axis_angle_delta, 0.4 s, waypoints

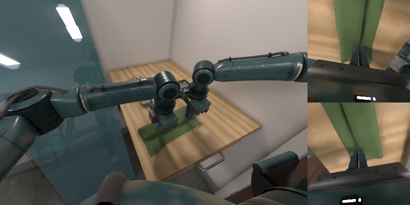R 402 -262 864, 5 0 -100, 99 15 5, 5. L 369 -126 862, 5 1 -100, -99 -14 -5, 4. Base. Head -16 42. Camera 110 -23 1251, 72 -20 -67, -27 -96 0

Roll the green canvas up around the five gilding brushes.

right position: -1.6 -1.2 -0.6; rotation: 0.13 -0.99 0.03 4.3; gripper: 0.7
left position: -1.7 -1.4 -0.5; rotation: 0.11 -0.99 -0.02 4.4; gripper: 0.7
